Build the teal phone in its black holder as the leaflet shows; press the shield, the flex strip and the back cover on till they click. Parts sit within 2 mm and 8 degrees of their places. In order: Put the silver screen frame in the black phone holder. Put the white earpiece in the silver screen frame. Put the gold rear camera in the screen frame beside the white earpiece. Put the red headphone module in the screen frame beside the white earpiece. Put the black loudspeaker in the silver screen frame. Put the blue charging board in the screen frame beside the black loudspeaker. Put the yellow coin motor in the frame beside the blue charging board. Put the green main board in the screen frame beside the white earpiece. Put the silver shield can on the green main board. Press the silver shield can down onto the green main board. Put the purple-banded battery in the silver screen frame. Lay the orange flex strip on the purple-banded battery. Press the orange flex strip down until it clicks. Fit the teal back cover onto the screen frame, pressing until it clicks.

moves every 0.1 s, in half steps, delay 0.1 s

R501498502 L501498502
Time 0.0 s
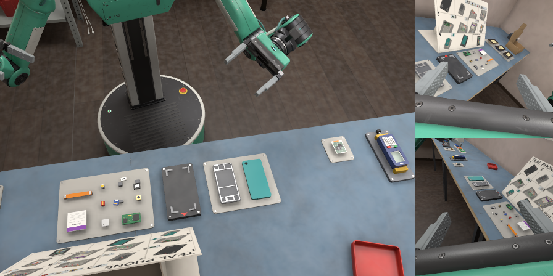C555 R383667417592524469479463410110e327734482 L526672414427518434432466565110e553729515

B501504506
B502513520
B503524537
B503534552
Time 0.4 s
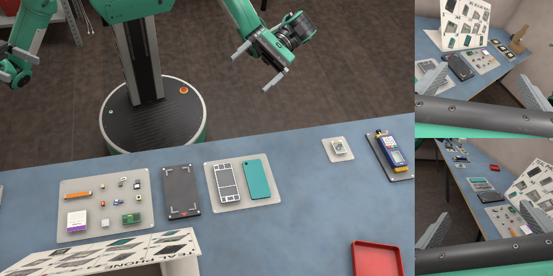C555 R390668415593523472482463409110e330734479 L533672418430519431430466563110e556729518

B504540560
L502498506 B504540561
B504535554
B503527542
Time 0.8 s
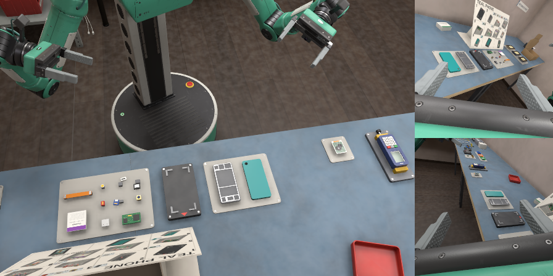C555 R430667415596524489498463407110e357734468 L571673443443518420420466550110e573729543

R492500501 B502515524
hold
hold
hold
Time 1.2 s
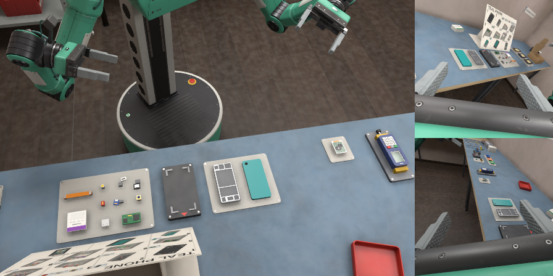C555 R443667417597524495504463407110e371734464 L582672453447518417417466545110e580729557

hold
hold
hold
hold
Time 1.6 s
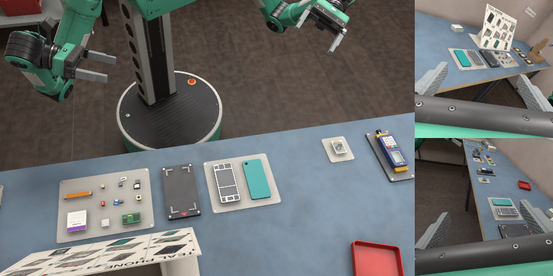C555 R443667416597524495504463407110e371734464 L581672453447518417417466545110e580729556

hold
hold
R504498501502500499500
R510500499504500501500
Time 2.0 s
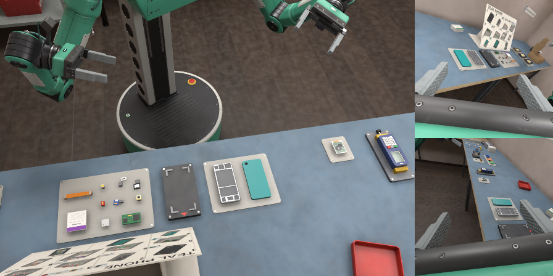C555 R443667416597524495504463407110e371734464 L581672453447518417417466545110e580729556

R518500496507498502500e511500484
R525500494511498501500e520500477
R533500491515498499500e523500474
R541500489517498501500e523496469
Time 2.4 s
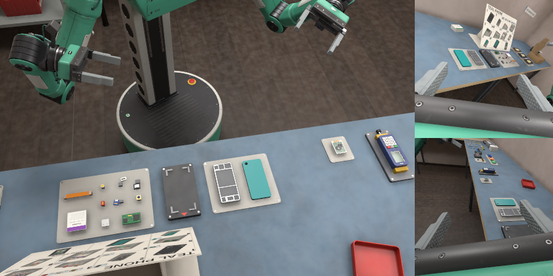C555 R447668415597524497505470405110e373733461 L581672452447518417417466545110e580729556

R549500488518498504500e530494463
R557502488521500506500e533492460
R566500489523500507500e536490455
R572500489526498508500e540486449
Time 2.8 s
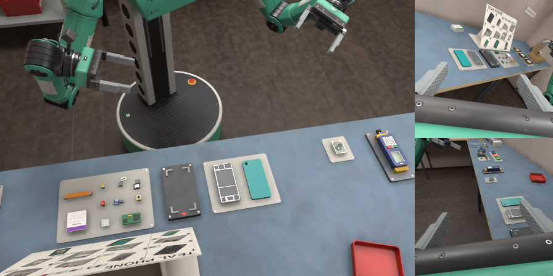C555 R458669412596527502507484401110e379732454 L581672452447518417417466545110e580729556

R577500491527498510500e543482446
R582500494525500513500e545478445
R589500496527504517500e546472443
R592502499525506519500e548466442
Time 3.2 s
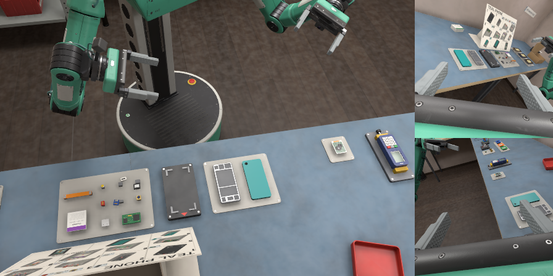C555 R475669410593535509508505400110e388729443 L581672452447518417417466545110e580729556

R595504500524506522500
R596504504523510524500
R594506505521514525500e550450441
R590508506519516525500e546444443
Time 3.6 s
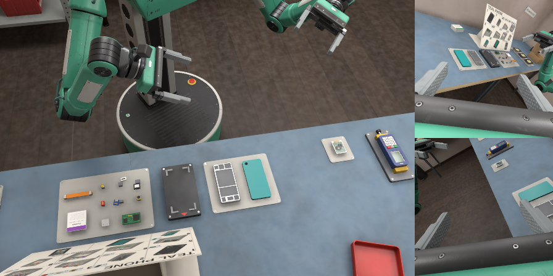C555 R496671410587548511499523403110e399720430 L581672452447518417417466545110e580729556

R586512505516520529500e544438443
R581514503512524530500e546432447
R575516498507528527500e541426451
R568518495504532526500e538426456
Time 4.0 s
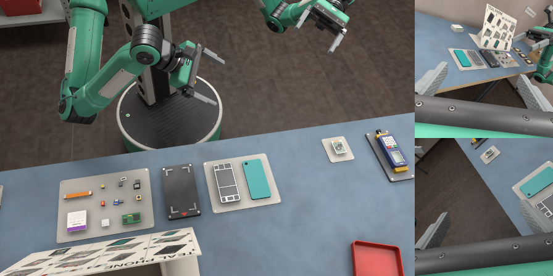C555 R514674410576565504479531407110e408707418 L581672453447518417417466545110e580729556

R557518488500536525500e537424458
R549518482497538522500e534422463
R539518472492540520500e529420467
R530514465489540516500e522420472
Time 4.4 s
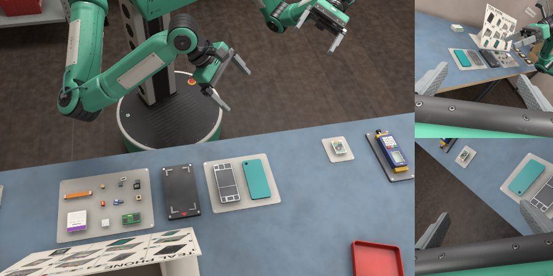C555 R526679406562577486450524417110e416691409 L581673453447518417417466545110e580729556

R520510460487540513500e520422477
R512506452484542509500e515422480
R506502448482542508500e516424484
R498496444480540504500e511428488
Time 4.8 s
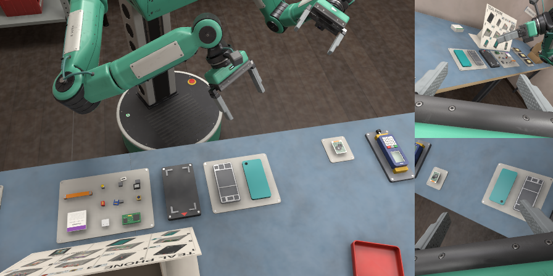C555 R530682397546580461425511434110e420674404 L581672453447518417417466545110e580729556

R491492442479538501500e508432491
R485488442479534499500e504434494
R483484442479532499500e503444497
R480480446478528497500e504448499
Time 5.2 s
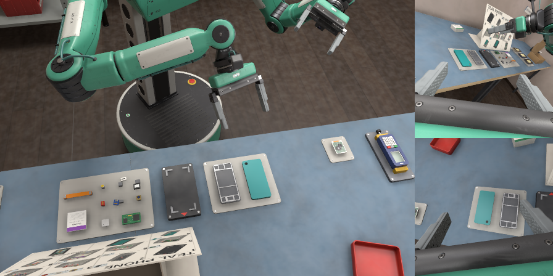C555 R529681384531572439410501456110e421659402 L581672453447518417417466545110e580729556

R479480450480526496500e500452500
R479478454482522496500e503458501
R481478460484520495500e501464502
R481480468485516494500e501470502
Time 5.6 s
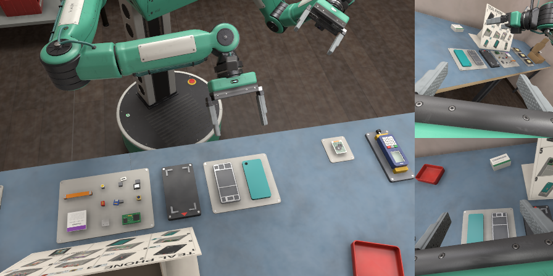C555 R525677373521562424404499473110e421649402 L581673453447518417417466545110e580729556

R484484476488512496500e501476502
R487486481491508499500e503486501
R492490488496506499500e503490501
R494494496
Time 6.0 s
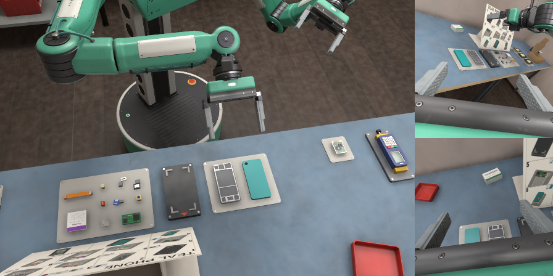C555 R522674367516555418402500481110e421643402 L581672453447518417417466545110e580729556

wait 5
R499498503
hold
hold
R499500503 L499502503
R499508503e502514499 L499510503e499510498
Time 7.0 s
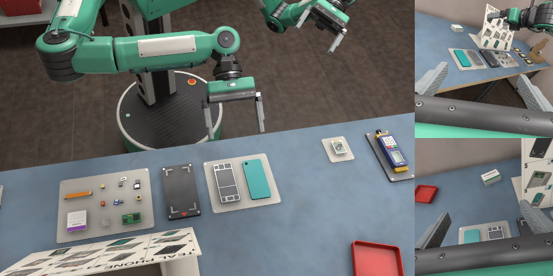C555 R521674367515555418402500482110e421642402 L581672453447518417417466545110e580729556

R499522503e502526499 L498522501e501524496
R498536501e502540499 L498534501e501536496
R498544501e502546499 L498544501e499542498
R499552503e502552499 L499554503e495548504
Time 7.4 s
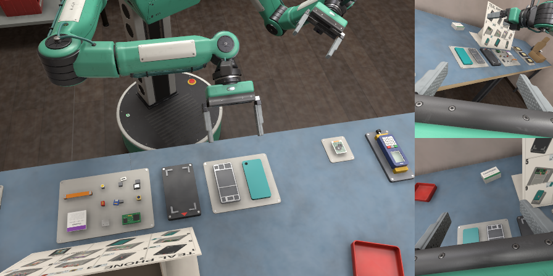C555 R521679367515555418402500482110e421647402 L581677453447518417417466545110e580734556

R499548503e504548499 L499548503e496546501
R499542503e504544499 L499542503e499542498
R499538503e502542499 L498538501e501540497
R499540503e502544499 L498540501e501540497
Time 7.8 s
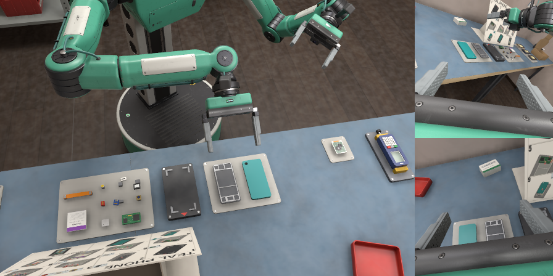C555 R521689367515555418402500482110e421657402 L581688453447518417417466545110e579743557

R498538501e502542499 L499536503e501540497
R498538501e502542499 L499538503e501540497
R498540501e502544499 L499540503e499542498
R499540503e502544499 L498540501e499542498
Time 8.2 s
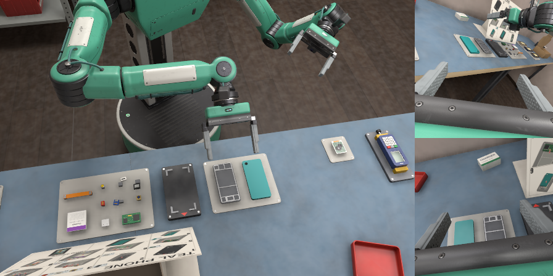C555 R521698367515555418402500482110e421666402 L581697453447518417417466545110e580752557

R499538503e502544499 L498540501e501540497
R499538503e502544499 L498540501e501540497
R498540501e502544499 L499540503e501542497
R498536501e503542501 L501536502e503540495
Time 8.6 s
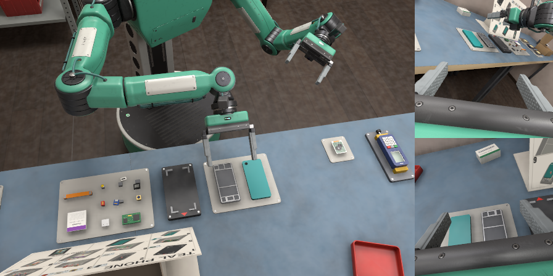C555 R521707367515555418402500482110e421675402 L581706453447518417417466545110e579761557

R498526501e503538501 L501526502e505536490
R499514503 L498514501e504522492
hold
hold
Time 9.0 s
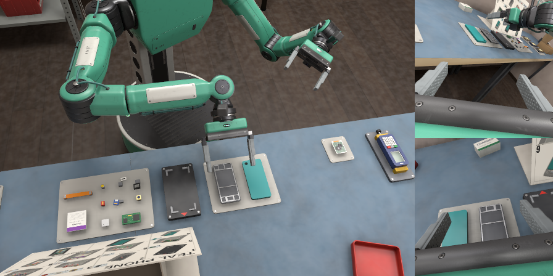C555 R521714367515555418402500482110e421682402 L582712453447518417417466545110e580769556

hold
hold
hold
R496516499498500501461
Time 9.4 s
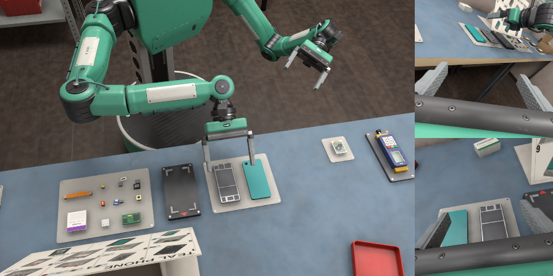C555 R521714367515555418402500482110e421682402 L581712453447518417417466545110e580768556

R493532498
R492540496500500500500
R492538496
R493538498
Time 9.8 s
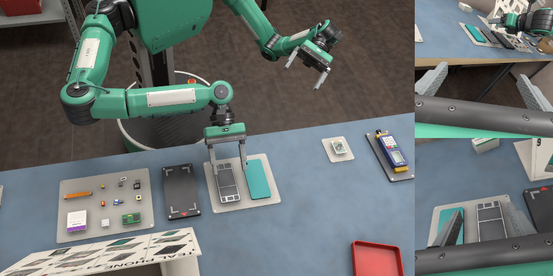C555 R520719366515555418402499482071e420685402 L581712453447518417417466545110e580768556

R494538500
R496528501
R498518501
R498508501
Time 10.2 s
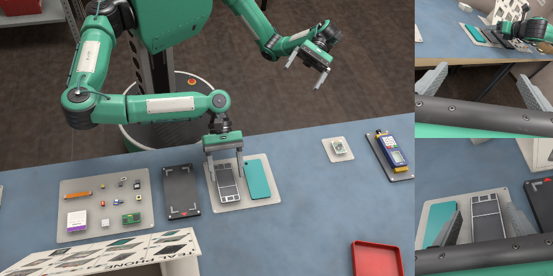C555 R519727366515555418402500482071e419689402 L581712453447518417417466545110e580768556

hold
hold
hold
R499508503
R499516504502498499500
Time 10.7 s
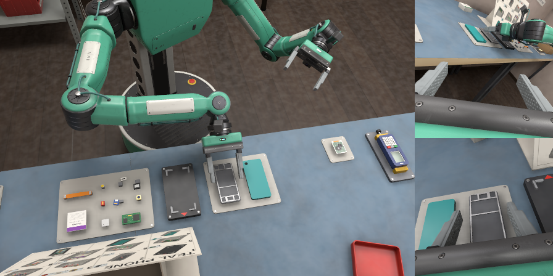C555 R519728366515555418402500482071e419689402 L581712453447518417417466545110e580769556

R499518503
R498514501500500500494e506504500
R498510501e506502500
R499504503e504498501
